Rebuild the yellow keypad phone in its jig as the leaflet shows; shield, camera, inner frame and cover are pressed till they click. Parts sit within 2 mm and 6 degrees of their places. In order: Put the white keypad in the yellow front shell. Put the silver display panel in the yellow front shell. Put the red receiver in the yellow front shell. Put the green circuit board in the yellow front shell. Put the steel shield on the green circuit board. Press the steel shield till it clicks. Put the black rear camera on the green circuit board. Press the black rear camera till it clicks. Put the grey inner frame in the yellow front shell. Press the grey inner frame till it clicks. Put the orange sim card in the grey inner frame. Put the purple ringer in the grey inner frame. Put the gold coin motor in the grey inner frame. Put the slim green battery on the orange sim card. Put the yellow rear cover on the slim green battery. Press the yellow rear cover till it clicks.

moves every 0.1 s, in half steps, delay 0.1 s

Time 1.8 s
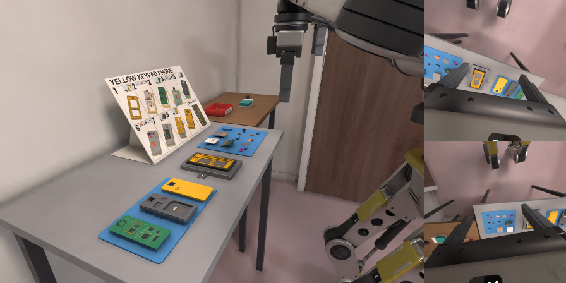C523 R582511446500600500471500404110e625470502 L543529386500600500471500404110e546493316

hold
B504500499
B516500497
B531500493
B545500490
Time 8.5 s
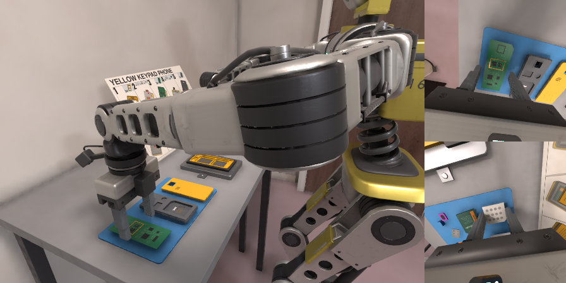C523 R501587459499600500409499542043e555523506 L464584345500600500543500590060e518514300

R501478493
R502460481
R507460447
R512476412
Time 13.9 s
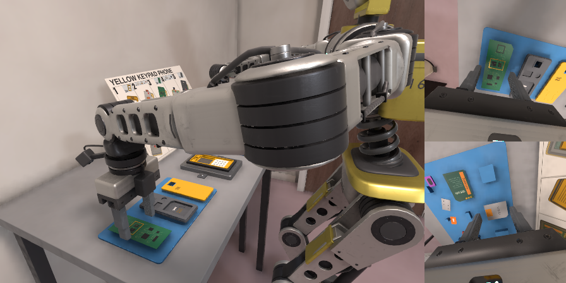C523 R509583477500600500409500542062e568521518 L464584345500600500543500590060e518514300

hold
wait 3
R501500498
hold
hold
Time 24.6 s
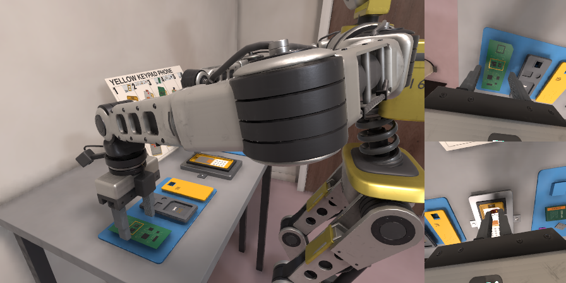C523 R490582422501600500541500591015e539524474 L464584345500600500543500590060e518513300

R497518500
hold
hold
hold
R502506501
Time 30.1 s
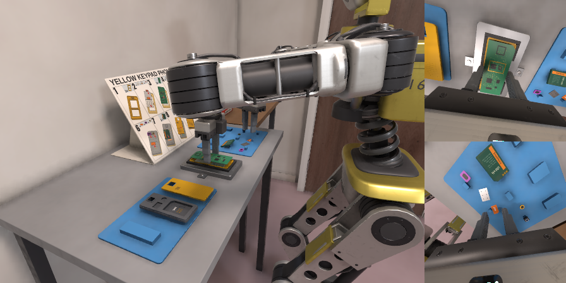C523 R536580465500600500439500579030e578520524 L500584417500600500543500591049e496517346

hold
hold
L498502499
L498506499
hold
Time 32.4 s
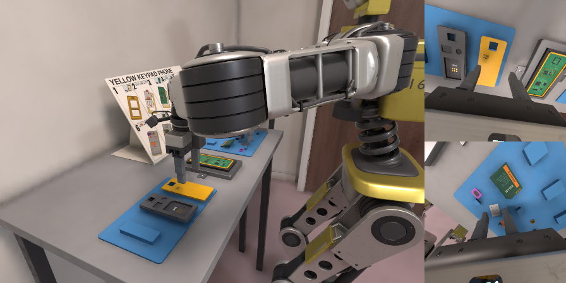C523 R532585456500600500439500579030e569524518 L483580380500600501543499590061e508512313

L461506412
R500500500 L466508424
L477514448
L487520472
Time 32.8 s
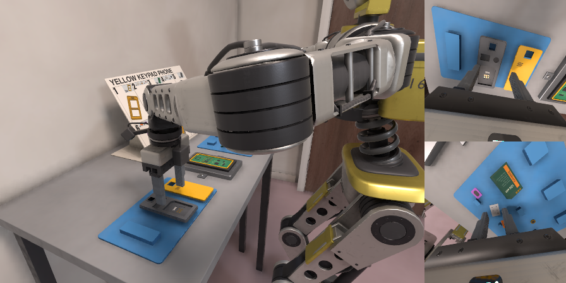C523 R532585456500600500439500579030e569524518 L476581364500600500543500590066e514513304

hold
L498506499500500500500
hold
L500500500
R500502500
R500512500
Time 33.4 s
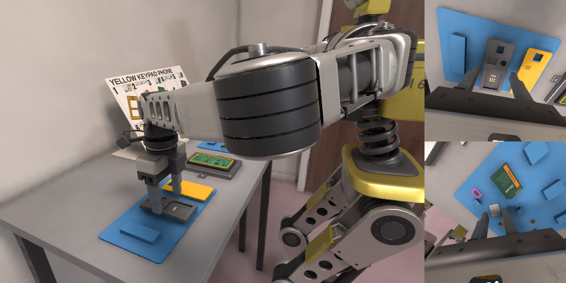C523 R532585456500600500439500579030e569524518 L476583363500600500543500590066e515513304

R498520499
R498522499
R501518498
hold
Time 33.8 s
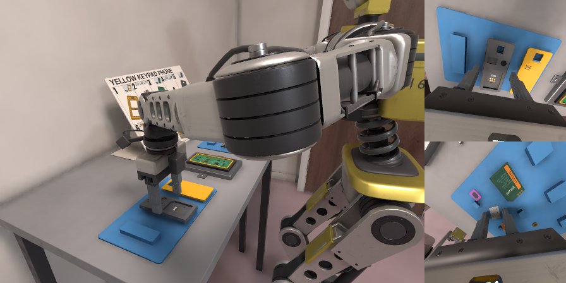C523 R532589456500600500439500579030e569525518 L476583363500600500543500590066e515513304

R500502500
R500502500500500500470
hold
hold
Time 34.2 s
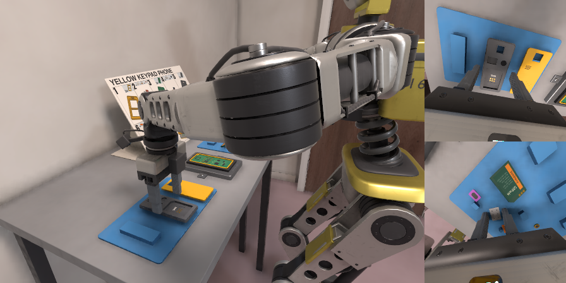C523 R532590456500600500438500579019e569526517 L476583363500600500543500590066e515513304

hold
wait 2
R500480500
R495458496500498500500
R474448474500492500500e464470478
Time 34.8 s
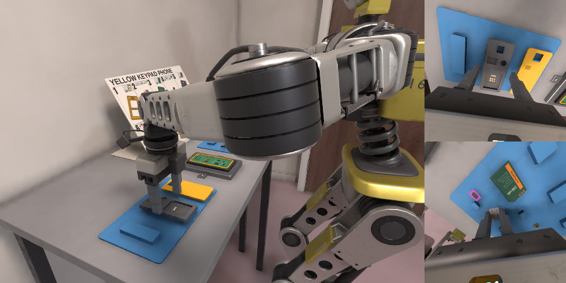C523 R532587456500600500438500579019e568524518 L476583363500600500543500590066e515513304

R453454447500486500500
R436470430501478498500
R431488424500472500500
R430498421499470502500
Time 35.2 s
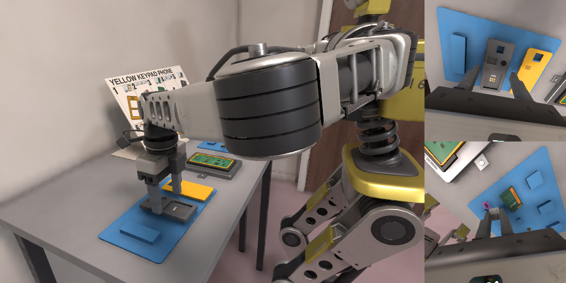C523 R521579444501600500429500570019e554521505 L476583363500600500543500590066e515513304

R429500420499468502500
R427502421499468502500
R429504422499470502500
R437510431500476503500
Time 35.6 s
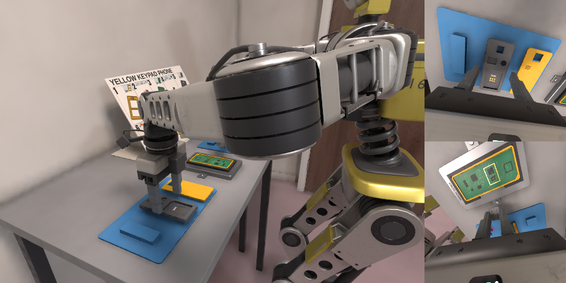C523 R506579428501600500415501552019e542521487 L476583363500600500543500590066e515513304

R451518446500482503500
R471524469
R488526490499496502500
R497518500
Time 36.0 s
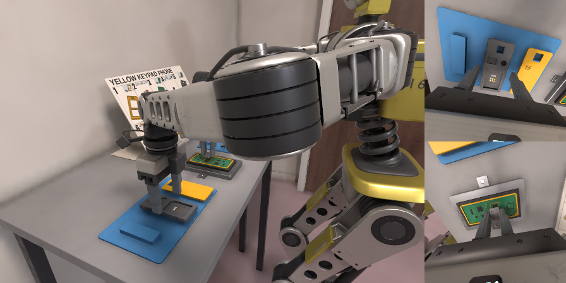C523 R498582418500600500410500543019e539522477 L476583363500600500543500590066e515513304

R500508500500500500500
hold
hold
R500504500
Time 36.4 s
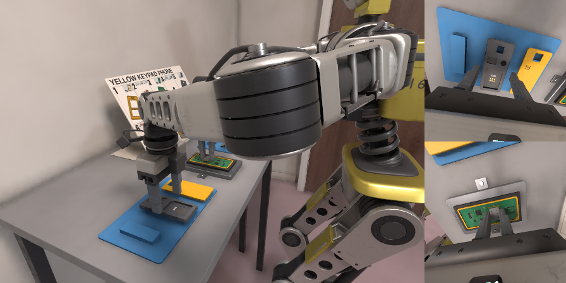C523 R497585418500600500409500542019e539523476 L476583363500600500543500590066e515513304

R499506502500502500500
hold
R500502500
hold
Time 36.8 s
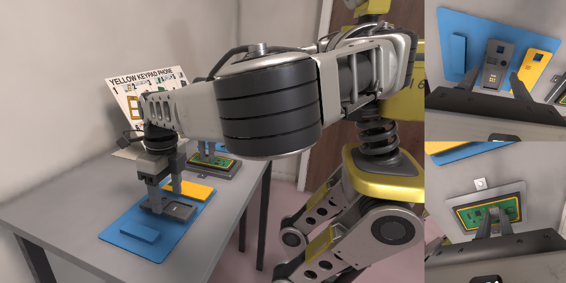C523 R497585418500600500410500543019e539523476 L476583363500600500543500590066e515513304

hold
R500500500500500500510
R500500500500500500506
hold
hold
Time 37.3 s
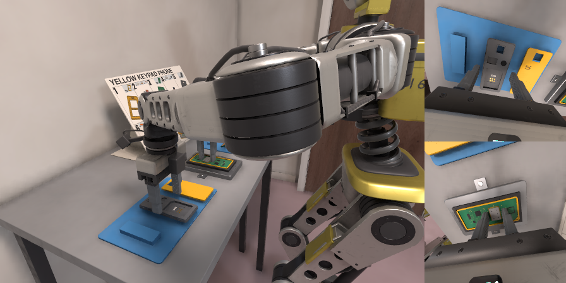C523 R497586418500600500410500543025e539523476 L476583363500600500543500590066e515513304

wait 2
R500492500
R500486500
R500488500
hold
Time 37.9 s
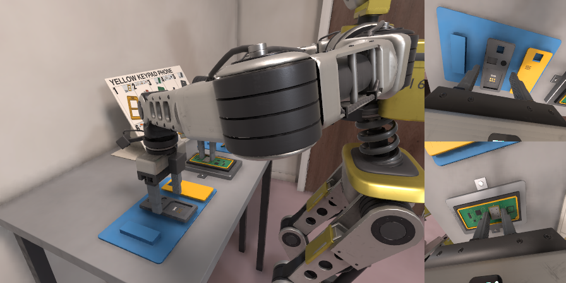C523 R497584418500600500410500543025e539522477 L476583363500600500543500590066e515513304

hold
R500500500500500500475
hold
hold
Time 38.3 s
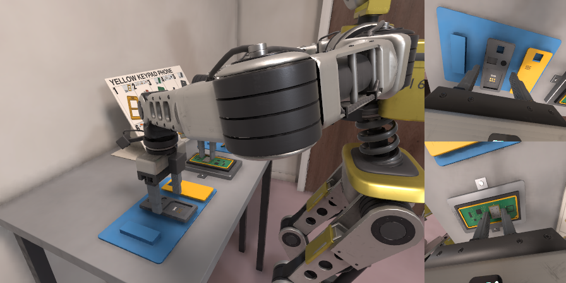C523 R497583418500600500410500543017e539522477 L476583363500600500543500590066e515513304

hold
hold
R500508500
R500516500
R500514500
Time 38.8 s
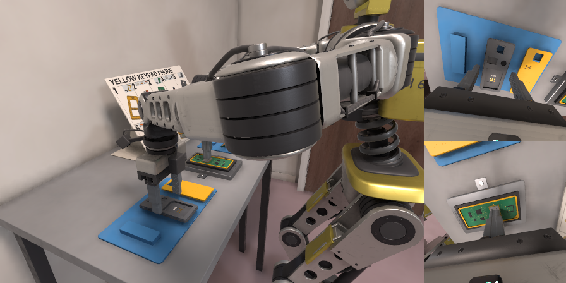C523 R497585418500600500410500543000e539523476 L476583363500600500543500590066e515513304

hold
hold
R500512500
R502518501
R502524501
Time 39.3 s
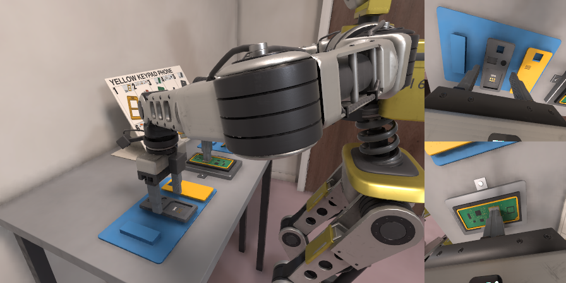C523 R497585418500600500410500543000e539523476 L476583363500600500543500590066e515513304

R502528501
R502528501
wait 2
R502526501
R502516501
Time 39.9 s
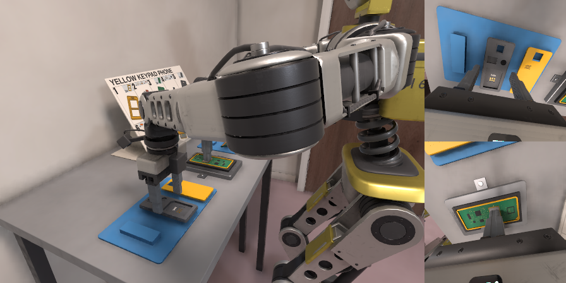C523 R497585418499600500410499543000e539523476 L476583363500600500543500590066e515513304

R500506500
R500504500
hold
hold
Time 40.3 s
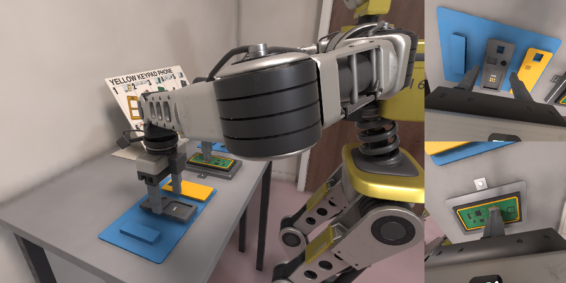C523 R497585418500600500410500543000e539523476 L476583363500600500543500590066e515513304

hold
R502484507
R509468518
R523466544
R538478574
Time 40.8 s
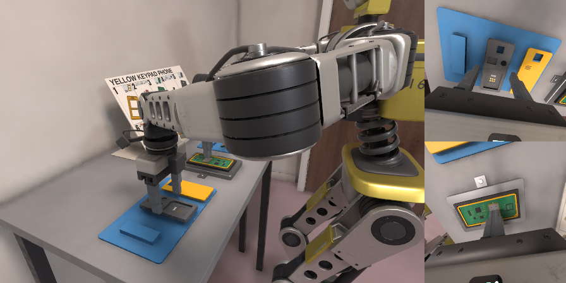C523 R499581421500600500410500543000e540521482 L476583363500600500543500590066e515513304

R547490592
R550498594500500500510
R550500594500500500507
R550500594
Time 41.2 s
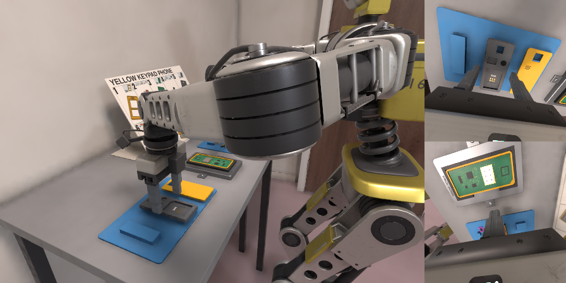C523 R509579439499600500410499543008e551519502 L476583363500600500543500590066e515513304

R550502594
R550502594500500497508
R550502594
R548500593501500498500
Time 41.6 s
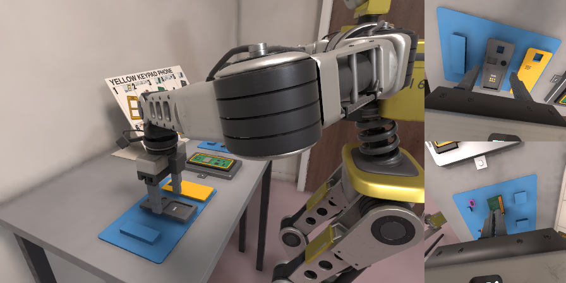C523 R519579459500600499410500543012e567518518 L476583363500600500543500590066e515513304

R550500591
R550502591501500498510
R545506585
R538510571
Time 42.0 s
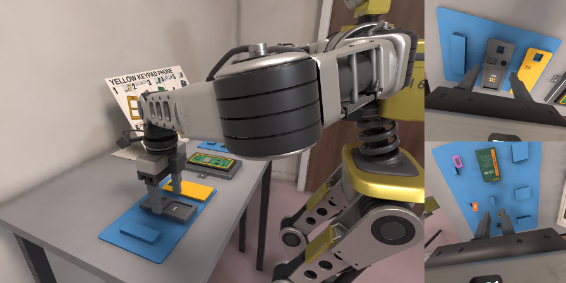C523 R529579477500600500410500543022e581517526 L476583363500600500543500590066e515513304

R525518546
R512522523
R504516508
hold
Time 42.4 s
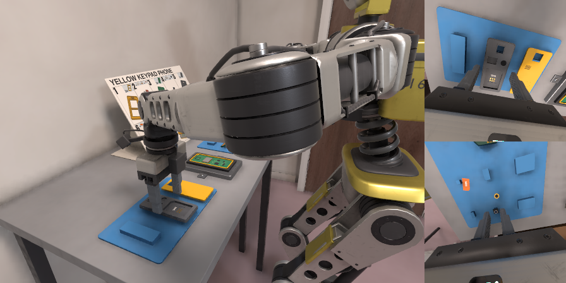C523 R535583487500600500410500543022e592518529 L476583363500600500543500590066e515513304

hold
R500500500
R500502500
R499510502500498500500
R499516502500494500500
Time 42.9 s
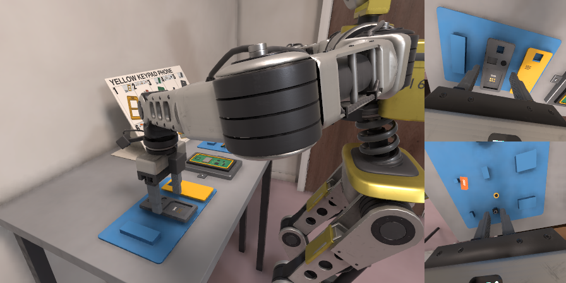C523 R535584488500600500410500543022e592518529 L476583363500600500543500590066e515513304

R500516500
R500514500
hold
hold
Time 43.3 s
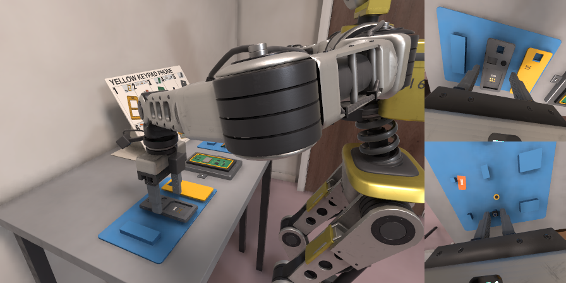C523 R535587488500600500409500541022e592519529 L476583363500600500543500590066e515513304

R500500500
R500500500500500500478
hold
hold
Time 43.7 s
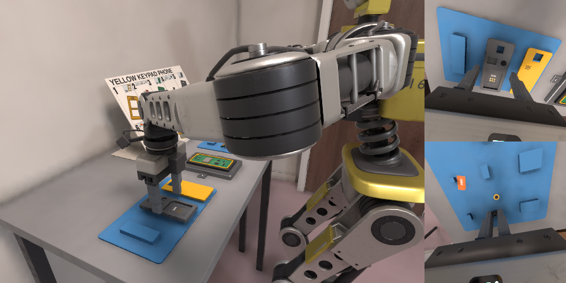C523 R535587488500600500409500541011e592519529 L476583363500600500543500590066e515513304

hold
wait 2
R498478496
R493458489e492478501
R473454460
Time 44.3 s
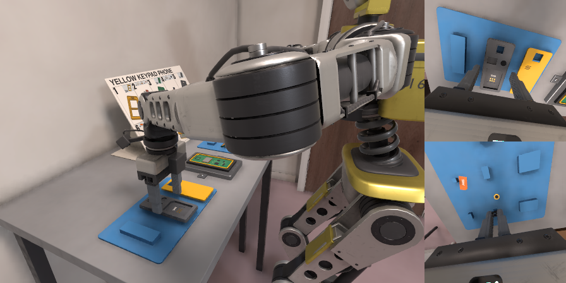C523 R534582487500600500409500541011e591517529 L476583363500600500543500590066e515513304

R453466431
R439484413
R437494409
R439498407499502502500
